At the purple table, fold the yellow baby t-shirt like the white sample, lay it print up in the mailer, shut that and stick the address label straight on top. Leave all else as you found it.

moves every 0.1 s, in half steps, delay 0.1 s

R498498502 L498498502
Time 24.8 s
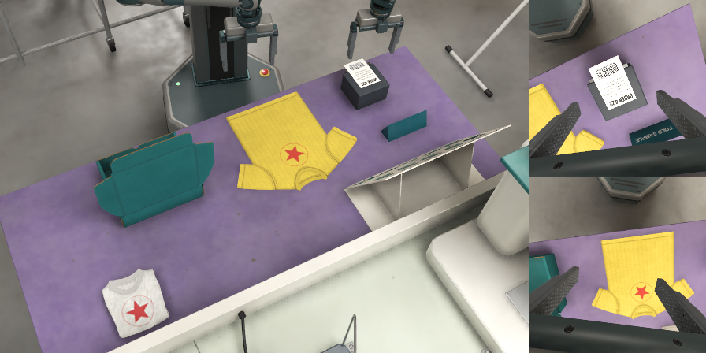C557 R498848576500600500598500519128e417795601 L596875616500600500598500519128e633820691

B503499504
B512495513
L498498500 B525491525
B537487537
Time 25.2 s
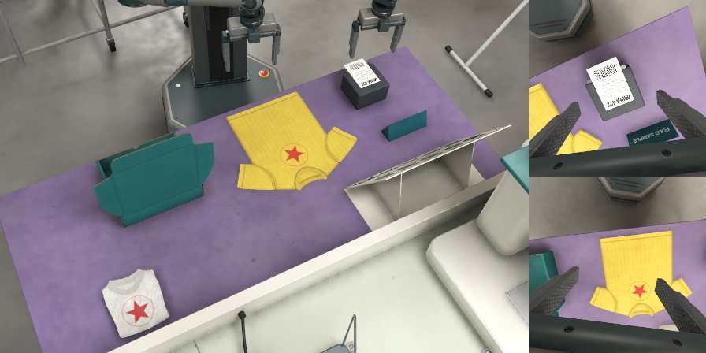C557 R501848575500600500598500522128e419795598 L598874617500600500598500522128e633820692

B545484545
B550482549
B550482550
B547484548
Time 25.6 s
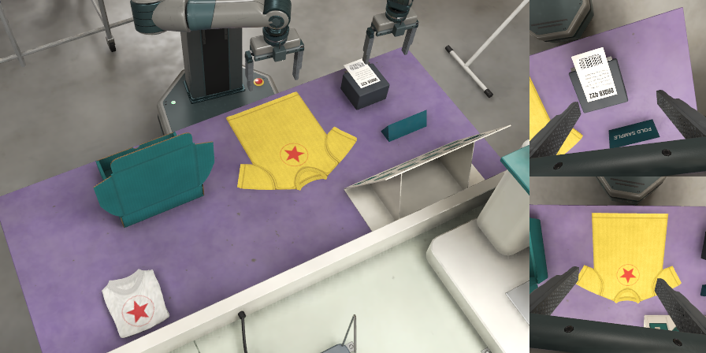C557 R518849558500600500594500534128e433795574 L609875613500600500594500534128e634820693

B539486541
B530490531
B518494519
hold
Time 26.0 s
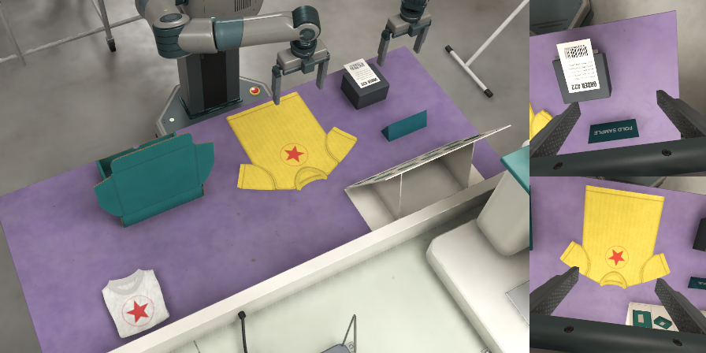C557 R534849549500600500590500544128e449795553 L619875613499600500590500544128e634820696

R494496504
hold
hold
hold
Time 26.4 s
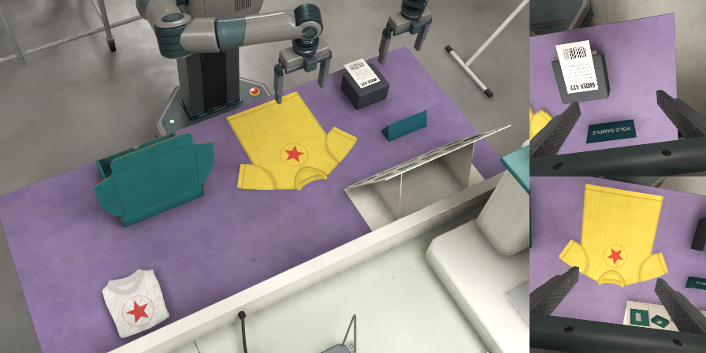C557 R535848550500600500589500545128e451795551 L619874614500600500589500545128e634820696

hold
hold
hold
R500502500500500500492 L486498500500500500492
